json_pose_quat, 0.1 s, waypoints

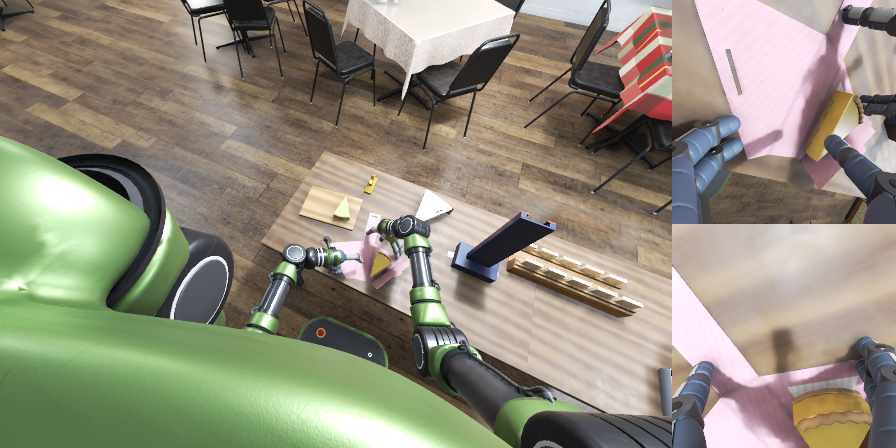R 520 -2 754, 0 0 -100, -33 -94 0, 126, tips 0 -75 145, 12 74 146, -12 76 146. L 379 89 782, 29 -48 -83, 43 -70 56, 77, tips 0 47 145, 12 -48 146, -12 -46 147. Base. Camera 88 25 1655, 43 18 -88, 38 -93 0
{"right": {"position": [0.520, -0.002, 0.754], "rotation": [0.001, -0.986, 0.169, -0.001], "gripper": 0.126, "thumb": [0.000, -0.075, 0.145], "index": [0.012, 0.074, 0.146], "middle": [-0.012, 0.076, 0.146]}, "left": {"position": [0.379, 0.089, 0.782], "rotation": [0.284, 0.919, 0.260, 0.079], "gripper": 0.077, "thumb": [0.000, 0.047, 0.145], "index": [0.012, -0.048, 0.146], "middle": [-0.012, -0.046, 0.147]}, "base": [0.000, 0.000, 0.000]}

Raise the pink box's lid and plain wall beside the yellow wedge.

{"right": {"position": [0.519, -0.003, 0.749], "rotation": [0.001, -0.986, 0.169, 0.001], "thumb": [0.000, -0.075, 0.146], "index": [0.012, 0.073, 0.146], "middle": [-0.012, 0.072, 0.147]}, "left": {"position": [0.381, 0.087, 0.783], "rotation": [0.289, 0.918, 0.258, 0.079], "gripper": 0.076, "index": [0.012, -0.046, 0.146]}}
